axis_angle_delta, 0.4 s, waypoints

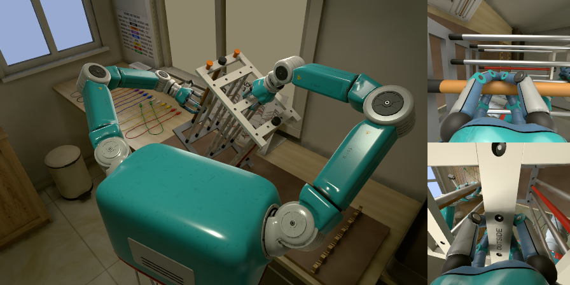R 434 17 431, 20 64 -75, -83 -29 -47, 1, tips 0 -7 119, 5 0 117, 0 7 118, -4 0 118. L 516 251 299, 14 -87 -48, 59 -32 74, 0, tips 0 7 121, 5 0 122, 0 -6 122, -7 0 120. Base. Camera -402 -321 946, 69 40 -61, 48 -88 -3

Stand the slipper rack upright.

right position: -1.1 -3.4 -3.5; rotation: 0.95 -0.31 0.00 14.2; gripper: 0.0; thumb: 0.0 1.8 -1.3; index: -2.3 0.2 -1.9; middle: 0.0 -2.6 -2.2; ring: 2.3 0.2 -1.8
left position: 0.0 0.0 4.6; rotation: 0.95 -0.32 0.02 17.9; thumb: 0.0 -1.0 -0.6; index: -1.6 0.0 -1.1; middle: 0.0 1.8 -1.2; ring: 1.3 -0.2 -0.9
base: 0.0 0.0 0.0
